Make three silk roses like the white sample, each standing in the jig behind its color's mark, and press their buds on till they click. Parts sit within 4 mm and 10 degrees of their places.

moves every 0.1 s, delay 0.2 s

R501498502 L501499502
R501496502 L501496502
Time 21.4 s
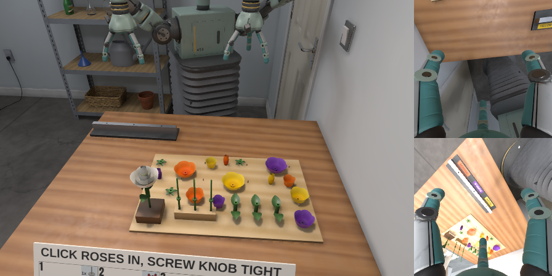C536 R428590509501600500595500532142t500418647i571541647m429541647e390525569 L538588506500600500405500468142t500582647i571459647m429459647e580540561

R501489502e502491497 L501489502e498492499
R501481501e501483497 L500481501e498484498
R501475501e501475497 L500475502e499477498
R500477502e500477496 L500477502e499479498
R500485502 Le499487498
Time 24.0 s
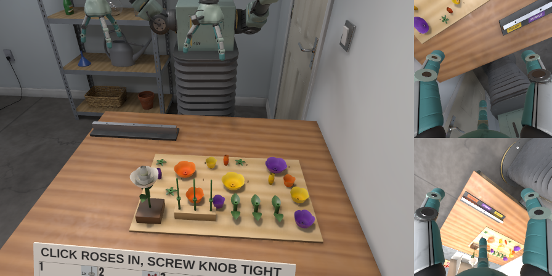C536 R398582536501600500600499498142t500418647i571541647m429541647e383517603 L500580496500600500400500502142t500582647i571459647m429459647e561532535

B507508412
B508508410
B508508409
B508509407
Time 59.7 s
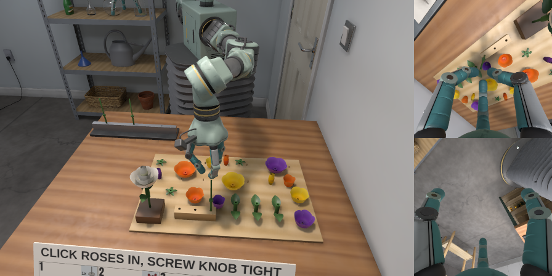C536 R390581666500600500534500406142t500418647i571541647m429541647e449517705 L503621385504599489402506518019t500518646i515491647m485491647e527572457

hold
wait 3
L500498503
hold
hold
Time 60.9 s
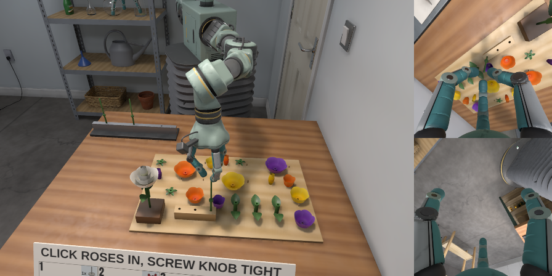C536 R390581666500600500534500406142t500418647i571541647m429541647e449517705 L503621384504599488402506517019t500518646i515491647m485491647e526572457

L502535502
L501538502
L501536502
L501529502
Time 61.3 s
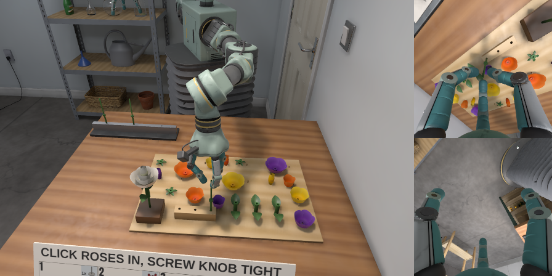C536 R390581666500600500534500406142t500418647i571541647m429541647e449517705 L504629384505599488402507517019t500518646i515491647m485491647e528575457

L501521502
L501511501
hold
hold
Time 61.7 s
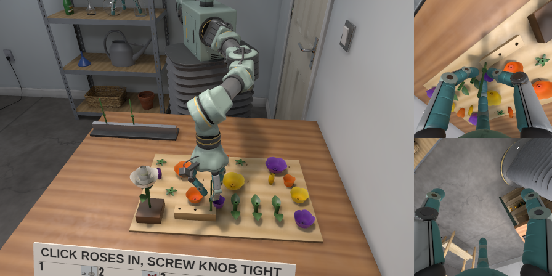C536 R390581666500600500534500406142t500418647i571541647m429541647e449517705 L504640385505599488402507517019t500518646i515491647m485491647e529579456

L500498502
hold
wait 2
Lt500496501i496502500m505503500
hold
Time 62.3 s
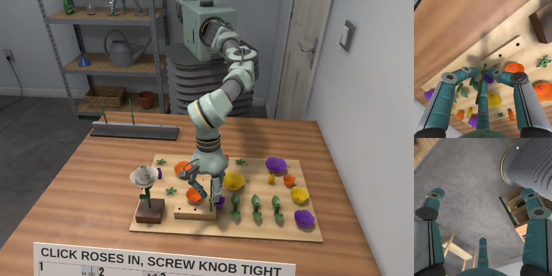C536 R390581666500600500534500406142t500418647i571541647m429541647e449517705 L504641385504599488402506517019t500518646i515491647m485491647e529579456

Lt500495500i496502500m505503500
Lt500494500i495503500m505503500
Lt500494500i495503500m505503500
Lt500495500i495503500m505503500
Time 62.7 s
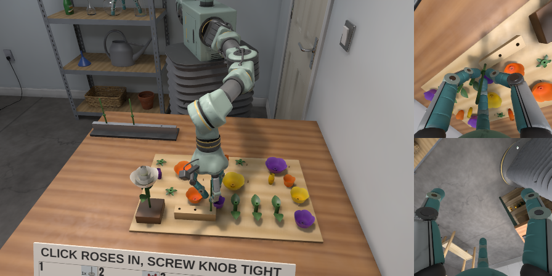C536 R390581666500600500534500406142t500418647i571541647m429541647e449517705 L504641385504599488402506517010t500513647i512493647m489494647e529579456

Lt500494500i495503500m505503500
Lt500498499i497502498m504502498
Lt500495497i493504495m508504495
Lt500492495i489506492m512507492
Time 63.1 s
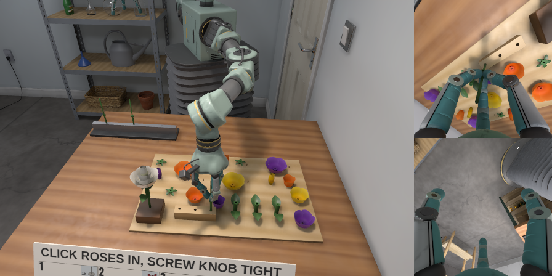C536 R390581666500600500534500406142t500418647i571541647m429541647e449517705 L504641385504599488402506517001t500508648i508495648m493496648e529579456

L501493501t500491495
L501484501m510506493
L498471506500502500500
L495460514500504500500
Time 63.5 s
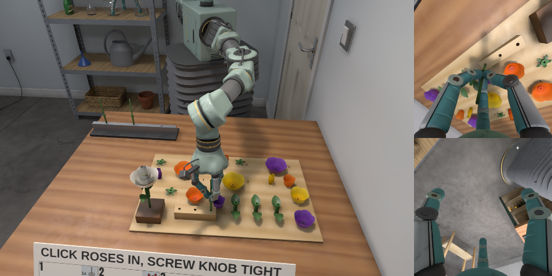C536 R390581666500600500534500406142t500418647i571541647m429541647e449517705 L504641384504599488402506517000t500508647i508496646m494497647e529579456

L489458528501507500500
L483464543501510499500
L477474555502514499500
L474482562502517499500
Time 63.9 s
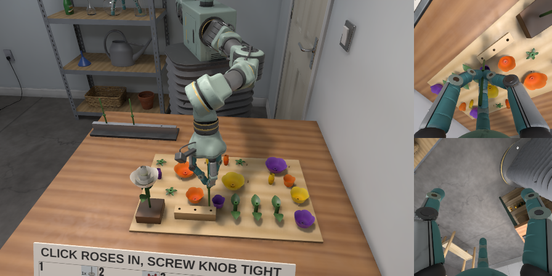C536 R390581666500600500534500406142t500418647i571541647m429541647e449517705 L501630389504599488403506522000t500507647i507496646m493497647e532578457

L473487565502519499500
L473490566503521499500
L473493566503522499500
L473494565503523499500
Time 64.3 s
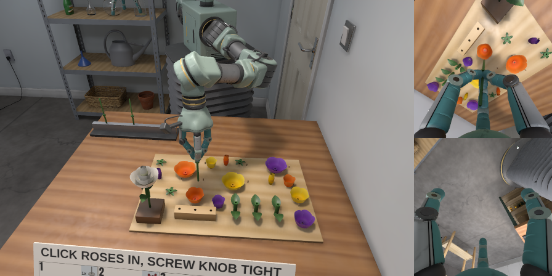C536 R390581666500600500534500406142t500418647i571541647m429541647e449517705 L493624408502599489408507539000t500507647i507496646m493497647e541584459

L473496565503524499500
L474497564503524499500
L474498564503525499500
L474498564504524499500
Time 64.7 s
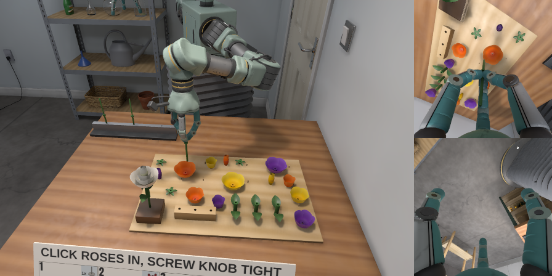C536 R390581666500600500534500406142t500418647i571541647m429541647e449517705 L484622428501599490421507561000t500507647i507496646m493497647e544586460

L473499564504524500500
L473500564503524500500
L473501565503524500500
L473501566502524500500
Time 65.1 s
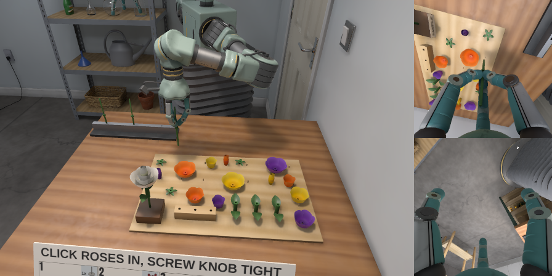C536 R390581666500600500534500406142t500418647i571541647m429541647e449517705 L475622448499600493440506580000t500507647i507496646m493497647e543584460

L473502566503522500500e471476495
L473504566502521500500e466471495
L473505564502518500500e462471495
L475507562502516501500e457472498
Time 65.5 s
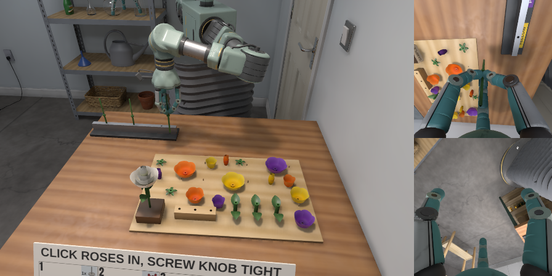C536 R390581666500600500534500406142t500418647i571541647m429541647e449517705 L466622468498600494462505593000t500507647i507496646m493497647e536579458

L478509554503513501500m511505494e459480499
L483511542502510501500
L490510528502506500500
L495507515
